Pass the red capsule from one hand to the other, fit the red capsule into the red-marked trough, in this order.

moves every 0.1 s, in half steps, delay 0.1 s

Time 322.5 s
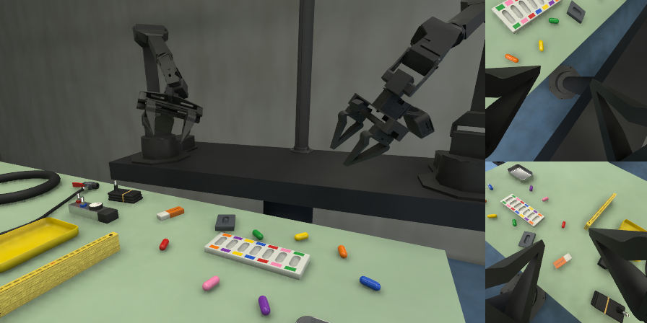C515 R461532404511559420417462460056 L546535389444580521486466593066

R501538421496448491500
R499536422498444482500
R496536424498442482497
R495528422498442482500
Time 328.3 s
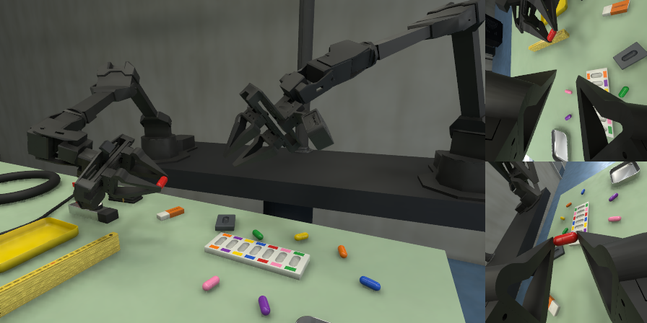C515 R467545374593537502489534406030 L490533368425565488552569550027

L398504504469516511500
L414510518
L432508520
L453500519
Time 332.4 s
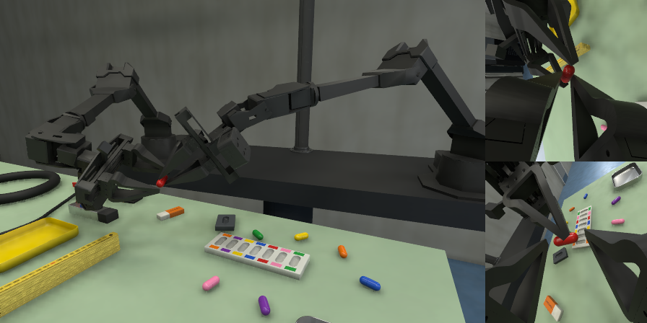C515 R467544374594534503490535407049 L465541366421559483553580530012

R496480498 L496468501
R487456494492500498500 L501444497497500509500
R474430493488500500500 L510418493496500512500
R454420506493502500503 L525416491490502507500
R439418528500506500508 L543414486484506501500
R434412564511512498500 L561426484472512487500
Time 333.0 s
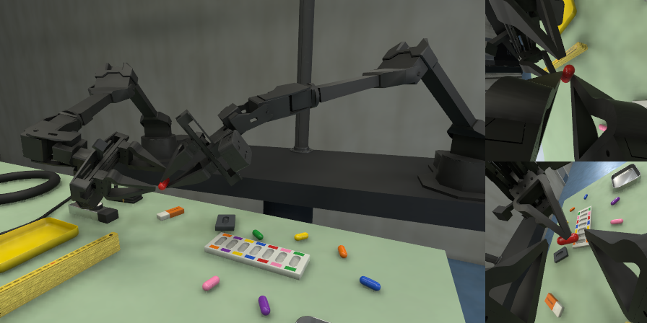C515 R464543374594534503490536407057 L467542366422560483554579529012

R438410600519518497507 L577450483464518474500
R445412629521522496500 L588472488456522462500
R453416640519524497500 L592484490452526455500
R462424625515522497500 L594488491451528453500
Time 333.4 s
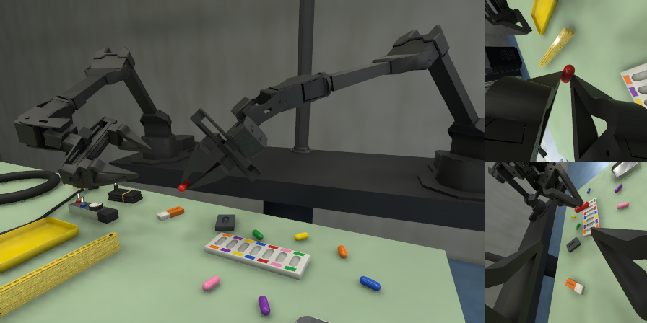C515 R454536389594533500483550415064 L478545364432571480570570510012

R472436597508520497500 L594490494451530451500
R483448559 L594492494453532450500
R491458530 L593492492453532447500
L590494492456532447500
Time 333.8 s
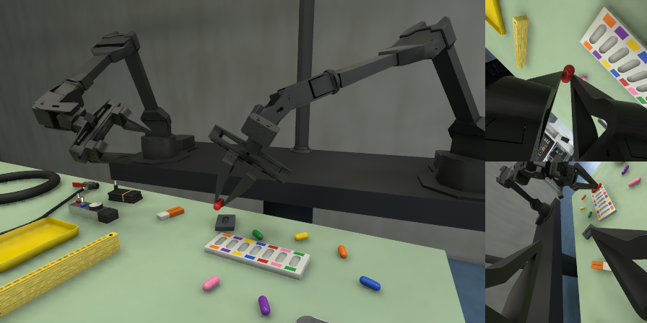C515 R450531404595532494476557422064 L496554363456585470590540480012

L584500490458532451500
R500466500491502501500 L567522492468526459500
L547544495478520469500
L527542497486512483500
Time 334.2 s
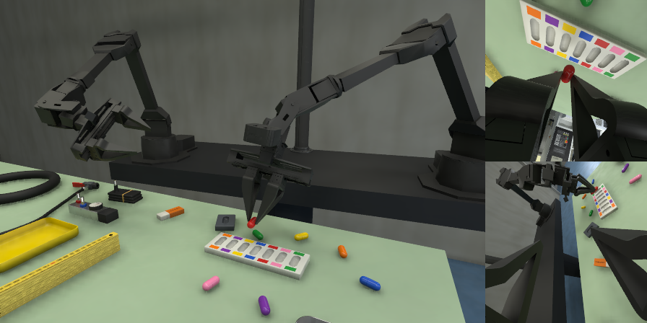C515 R450531404595532494476558422064 L507562362474588461592511463012

R500466500 L513538498493506490500
L504526499
L498508501
hold
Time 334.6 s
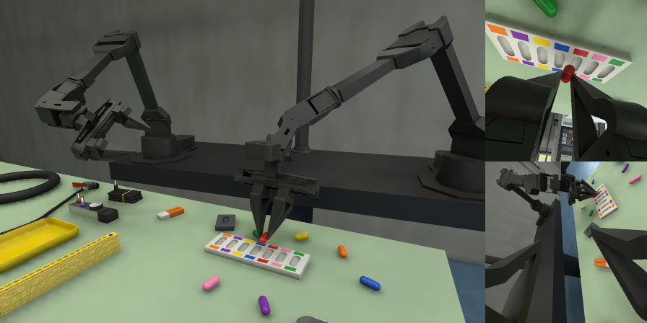C515 R450531404595532494476558422064 L510567361478588459592505461012

hold
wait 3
L496492491498500504500
L495496482498498504500
L502508477498496501500
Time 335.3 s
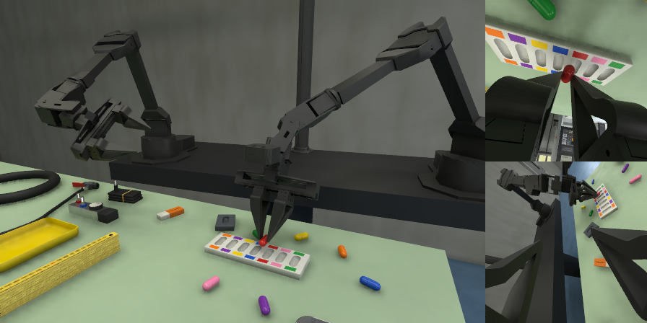C515 R450531404595532494476558422064 L510568361478588459592505461012

L507518478
L505516482
L502510489498498501500
hold
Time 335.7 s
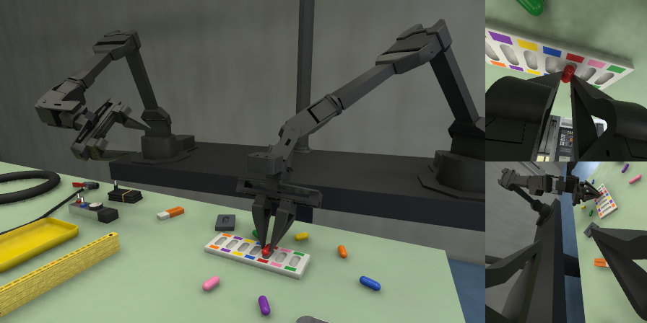C515 R450531404595532494476558422064 L511571359479589459592505462012

L499500496
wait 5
L499498496498500501510
L499498496498500501505
hold
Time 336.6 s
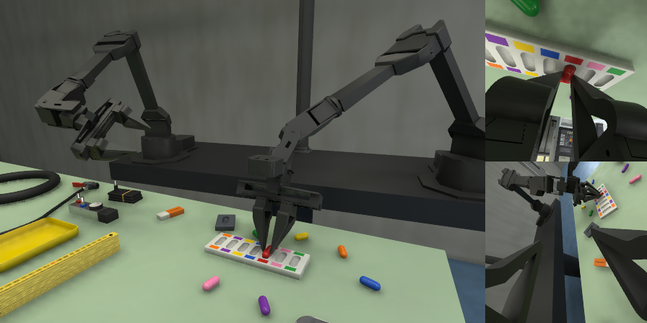C515 R450531404595532494476558422064 L511572359479588458592504462022

hold
L495476496501500504500
L486438493497500509500
L487408494496500512503
L496386501498500511500
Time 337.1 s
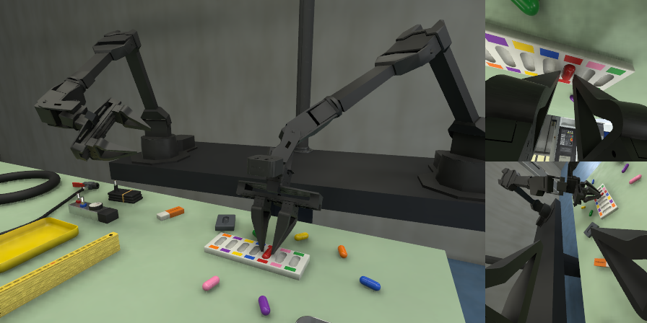C515 R450531404595532494476558422064 L511572359479589458592504462017

L511364510496502512521
L537352524495502515500
L567354537494502516520
L587356549495504518500
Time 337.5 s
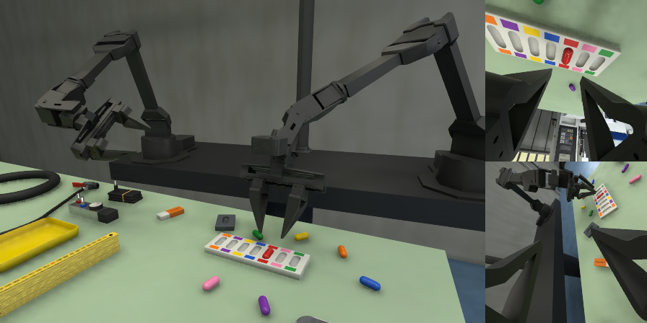C515 R450531404595532494476558422064 L515560360478588459592505462052

L585366550493504519508
L572386541493504519500
L550412529
L527436516
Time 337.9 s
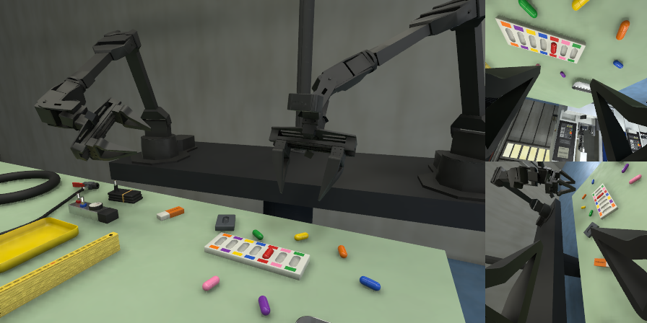C515 R450531404595532494476558422064 L528546367473587458591509461066

L510450508
hold
hold
hold
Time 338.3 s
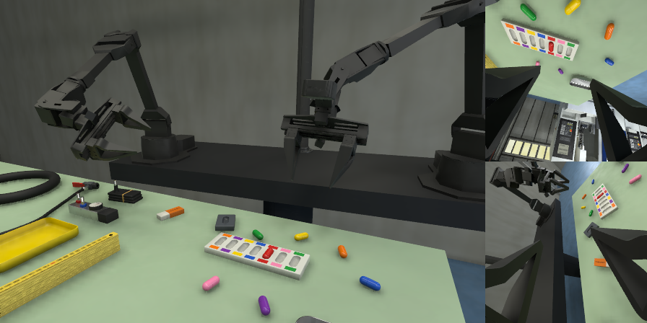C515 R450531404595532494476558422064 L530544369472586457591510460066

hold
hold
hold
hold
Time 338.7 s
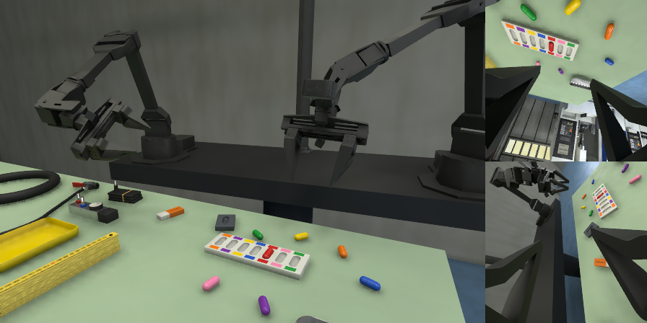C515 R450531404595532494476558422064 L530544369472586457591510460066

hold
hold
hold
hold
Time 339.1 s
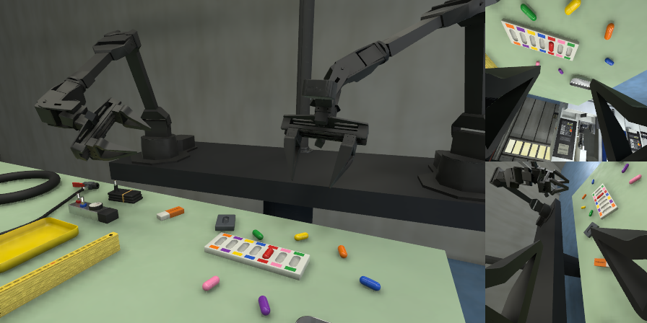C515 R450531404595532494476558422064 L530544369472586457591510460066

done
